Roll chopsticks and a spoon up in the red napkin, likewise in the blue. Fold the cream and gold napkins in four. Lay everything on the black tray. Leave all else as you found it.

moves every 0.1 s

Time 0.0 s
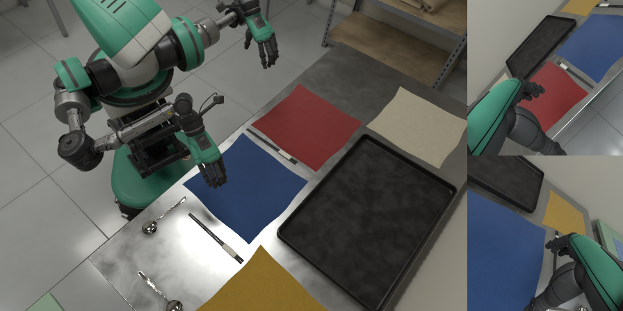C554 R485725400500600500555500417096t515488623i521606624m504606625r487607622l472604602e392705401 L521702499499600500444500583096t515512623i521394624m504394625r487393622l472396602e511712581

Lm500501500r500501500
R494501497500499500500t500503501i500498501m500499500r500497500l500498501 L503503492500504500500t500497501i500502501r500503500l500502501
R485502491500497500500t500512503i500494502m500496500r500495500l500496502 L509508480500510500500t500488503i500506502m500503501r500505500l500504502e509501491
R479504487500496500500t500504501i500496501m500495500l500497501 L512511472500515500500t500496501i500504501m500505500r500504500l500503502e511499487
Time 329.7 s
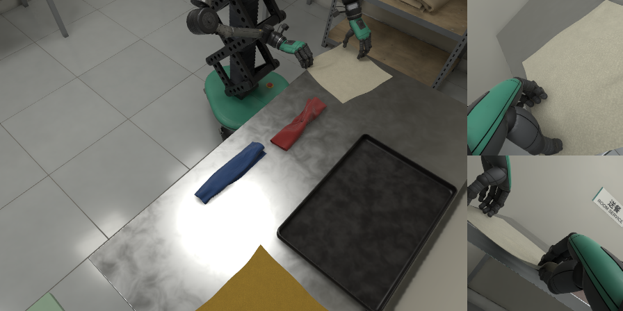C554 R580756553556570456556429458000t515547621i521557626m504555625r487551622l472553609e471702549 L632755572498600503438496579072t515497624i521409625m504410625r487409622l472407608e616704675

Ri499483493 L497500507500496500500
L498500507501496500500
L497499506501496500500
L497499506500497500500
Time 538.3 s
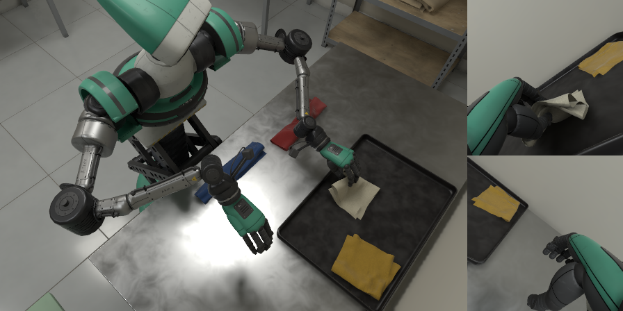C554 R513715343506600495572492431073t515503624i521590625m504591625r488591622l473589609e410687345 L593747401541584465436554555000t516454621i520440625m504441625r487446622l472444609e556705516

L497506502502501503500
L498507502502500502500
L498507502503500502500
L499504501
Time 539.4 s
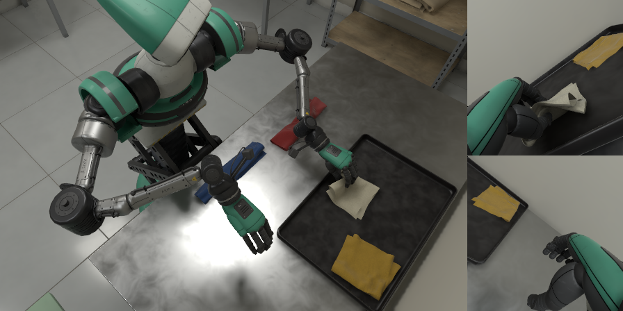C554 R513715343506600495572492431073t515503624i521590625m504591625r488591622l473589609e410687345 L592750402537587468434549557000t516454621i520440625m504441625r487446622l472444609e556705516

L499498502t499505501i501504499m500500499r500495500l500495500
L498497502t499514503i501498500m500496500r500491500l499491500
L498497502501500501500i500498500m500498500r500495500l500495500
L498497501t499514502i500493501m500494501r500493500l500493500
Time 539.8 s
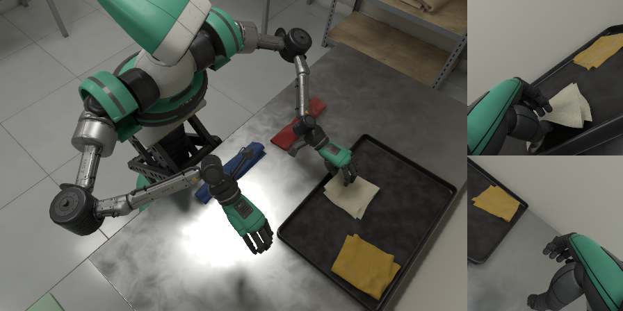C554 R513715343506600495572492431073t515503624i521590625m504591625r488591622l473589609e410687345 L591750403537587468434549557011t515465624i521439625m504439625r487438622l472436609e556705517

L498497501501500501500t500505500i500497500m500498500r500498500l501498500
L498497502501500501500t500507500i500494500m500493500r500493500l500493500
L498497502501501501500t500501500i500498500m500498500r500498500l500498500
L498496502501501501500t500506500i500494500m500494500r500493500l500493500
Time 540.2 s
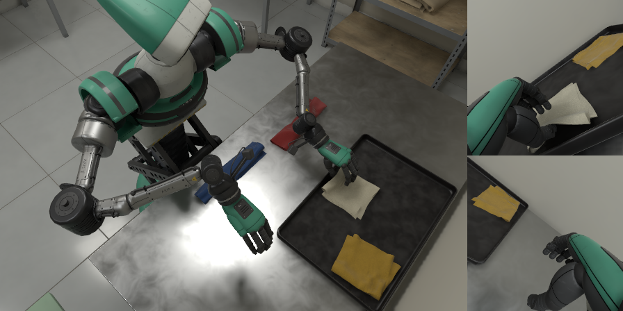C554 R513715343506600495572492431073t515503624i521590625m504591625r488591622l473589609e410687345 L590748404535588469433547558025t515473624i521433625m504433625r487433622l472431609e556704517

L498495502502500502500t500502500i500498500m500498500r500498500l500498500
L498494502502500503500t500507500i500493500m500493500r500493500l500493500
L497494502503501503500t500502500i500498500m500498500r500498500l500498500
L498494502503501503500t500507500i500493500m500493500r500494499l500493500
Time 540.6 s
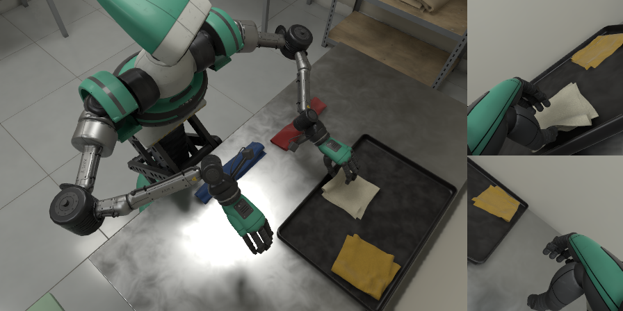C554 R513715343506600495572492431073t515503624i521590625m504591625r488591622l473589609e410687345 L589746405532591472432542560036t515478624i521428625m504427625r487427622l472425610e556702518

L499493501503501503500t500502500i500498500m500498500r500498499l500498500
L501491500504501504500t500507500i500493500m500493500r500493500l500494500
L501490499505501505500t500502500i500498500m500498500r500498500l500498500
L502489497505501506500t500507500i500494500m500494500r500494500l500494500e504489493
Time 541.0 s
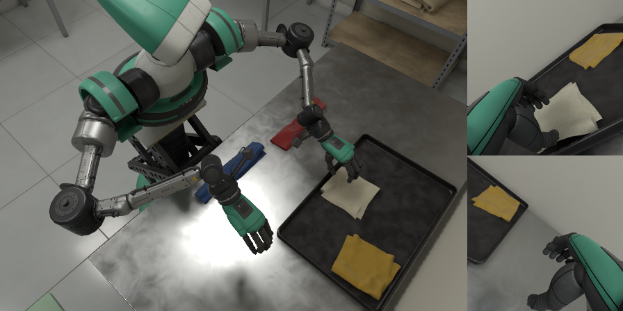C554 R513715343506600495572492431073t515503624i521590625m504591625r488591622l473589609e410687345 L589743405526594477431535563047t515484624i521422626m504422625r487421622l472420610e557699517

L503489497506501506500t500502500i500498500m500499500r500498500l500498500
L504487496506501506500t500507500i500493500m500494500r500493500l501494500
L505488496506501507500m500495500
L503492496504501505500
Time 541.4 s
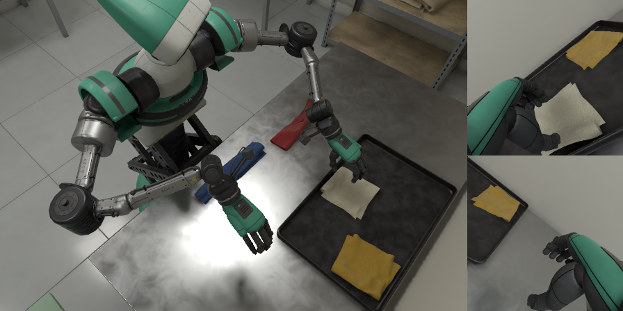C554 R513715343506600495572492431073t515503624i521590625m504591625r488591622l473589609e410687345 L591738403516597485429522566059t515490624i521416626m504416625r487415622l473413610e559695512

L501497499
Ll500499499
hold
L500500499t500502500i500498500m500498500r500498500l500498499
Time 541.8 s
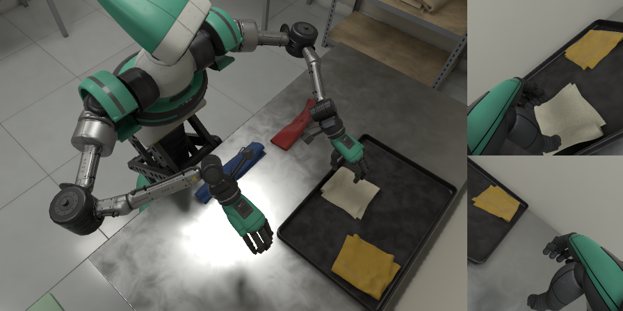C554 R513714343506600495572492431073t515503624i521590625m504591625r488591622l473589609e410687345 L591737403515598486428520567062t515491624i521415626m504415625r487414621l473412609e559695512

L501504493502500502500t500503500i500497500m500497500r500497500l500497500
L502509486504500504500i500498500r500498500
L502511484505500504500t500504500i500496500m500496500r500496500l500497499
L502511485504500504500i500498500m500498500r500498500l500499500
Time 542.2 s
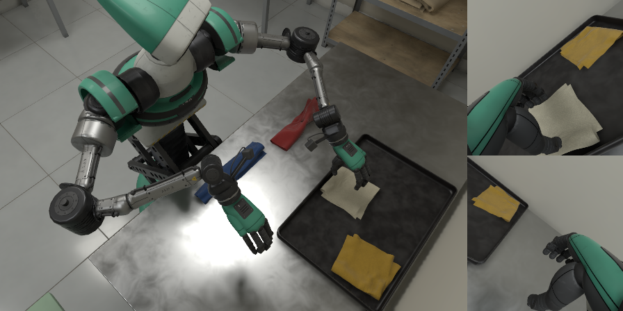C554 R513715343506600495572492431073t515503624i521590625m504591625r488591622l473589609e410687345 L591741399510599491428514568068t515495624i521411626m504411625r487411622l473409608e560696505

L502510488503500504500t500505500i500495500m500495500r500495500l500496499
L502509490503500503500t500503500i500498500m500498500r500498500l500498499
L501509491503500502500t500505500i500495500m500495500r500495500l500496498
L500509493502500503500
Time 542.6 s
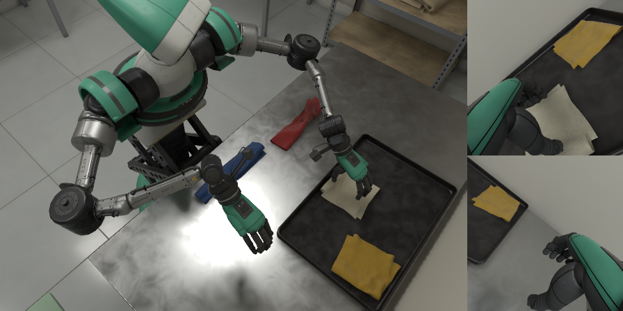C554 R513714343506600494572492431073t515503624i521590625m504591625r488591622l473589609e410687345 L592745394505600496427507568077t515500624i521407626m504407625r487406622l473408608e560697497

L500510495502500502500l499495498
L501510496502500502500
L500510497502500502500
L500509498
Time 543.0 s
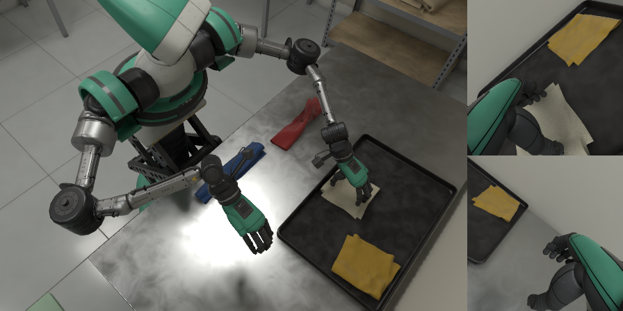C554 R513715343506600495572492431073t515503624i521590625m504591625r488591622l473589609e410687345 L592750392501600499427502568083t514502624i522404626m504405625r487404622l473404607e559699494

L500508498501500501500
L500507499
L500505500
L500504500
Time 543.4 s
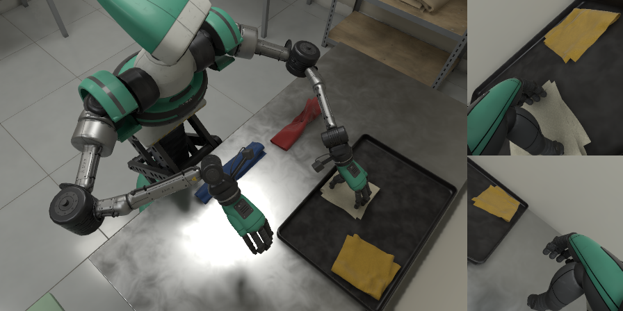C554 R513715343506600495572492431073t515503624i521590625m504591625r488591622l473589609e410687345 L592753392500600500427500568083t514502624i522404626m504405625r487404622l472404607e559700493

L500503500
L500502500
L500502500
hold
Lt501500500m501499500
hold
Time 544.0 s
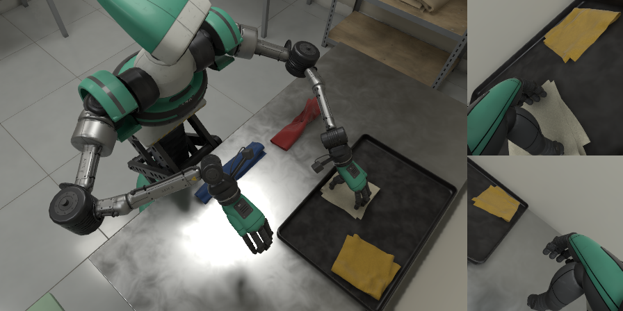C554 R513714343506600495572492431073t515503624i521590625m504591625r488591622l473589609e410687345 L592754392501600499427501568083t515502624i522404626m504405625r487404622l472404607e559700493

hold
L496502497i499500500m500499501
L493501494
L491501493m500499501e501497493
L490502492e500498493
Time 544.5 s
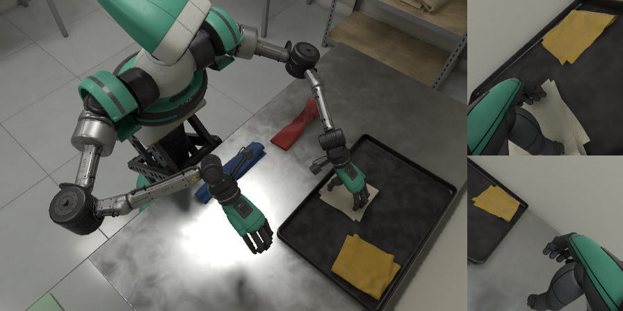C554 R513714343506600495572492431073t515503624i521590625m504591625r488591622l473589609e410687345 L590753390501600499427501568084t515502624i521404626m504403625r487404622l472404607e559700491

L490502492
L490502492
L491502492
L490502492m501501500
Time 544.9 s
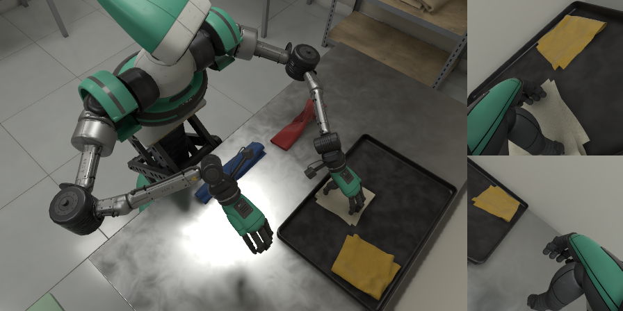C554 R513714343506600495572492431073t515503624i521590625m504591625r488591622l473589609e410687345 L586753386501600499427501568084t515502624i521404626m504403625r487404622l472404607e558700488

L491502492m501502500
L491502492
L490502492
L491502493
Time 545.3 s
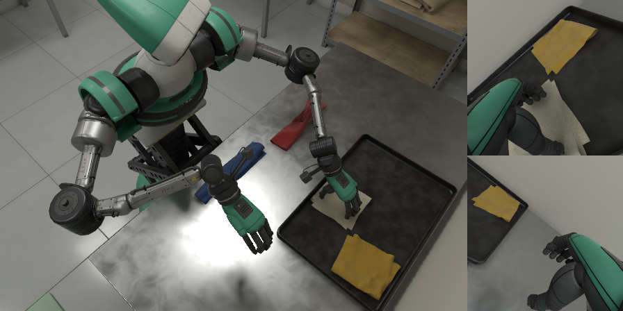C554 R513714343506600495572492431073t515503624i521590625m504591625r488591622l473589609e410687345 L583753382501600499427501568083t515502624i521404626m504404625r487404622l472404607e558701485

L494502496
Lm500501501
hold
hold
L497502499
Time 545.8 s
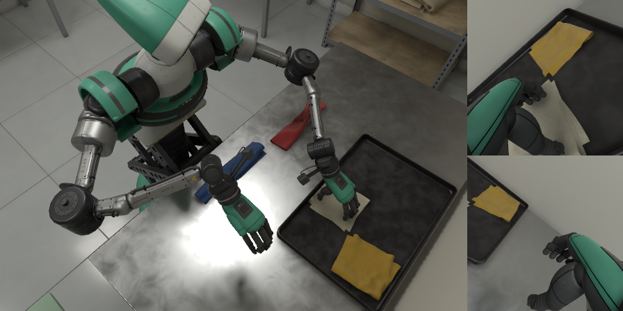C554 R513714343506600495572492431073t515503624i521590625m504591625r488591622l473589609e410687345 L581753381501600499427502568083t515502624i521404626m504404626r487404622l472404607e557701484

L494502497
L493502495
L493502495m500502500
L493502495
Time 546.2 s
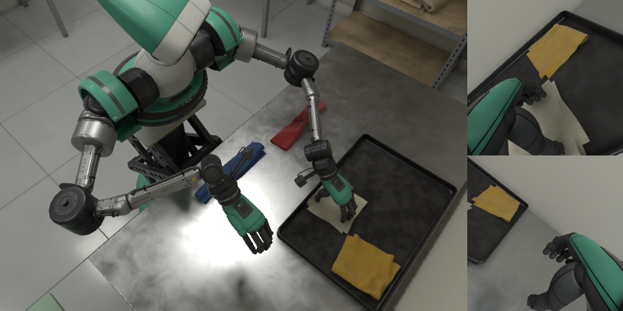C554 R513714343506600495572492431073t515503624i521590625m504591625r488591622l473589609e410687345 L579753379501600499427501568083t515502624i521404626m504404625r487404622l472404607e557701482

L492502495
L492502494
L491502493
L491502493
